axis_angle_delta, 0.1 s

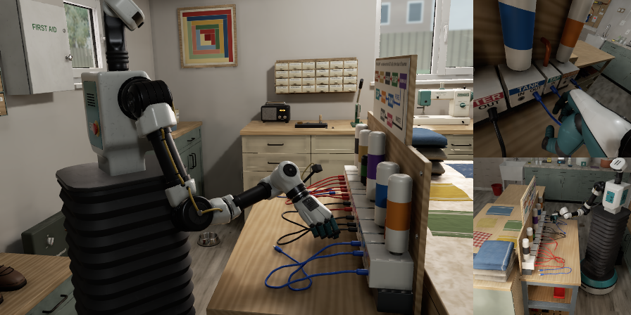R 424 -458 96, 35 -7 -93, -16 -99 1, 13, tips 17 27 106, 17 67 108, 6 44 74, -10 40 66, -21 39 59. Base. Camera -400 -1220 593, 54 81 -22, 83 -56 -4

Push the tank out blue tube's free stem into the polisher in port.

position: -1.1 2.4 -0.8; rotation: 0.01 -0.06 1.00 17.0; gripper: 1.3; thumb: 0.0 -0.1 0.0; index: 0.0 0.0 0.0; middle: -0.1 0.0 0.0; ring: 0.0 0.0 0.0; little: -0.1 0.0 0.0
base: 0.0 0.0 0.0
